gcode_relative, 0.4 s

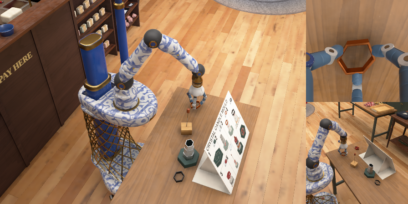R 402 240 30, 0 0 -100, 98 -18 0, 50, tips 0 -32 146, 28 17 146, -29 17 146. Base. Camera 1087 -1041 1387, -45 57 -68, 80 60 -3

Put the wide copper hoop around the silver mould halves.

G91 G1 X30.2 Y-26.2 Z79.3 A0.2 B0.2 C3.6 S35.0
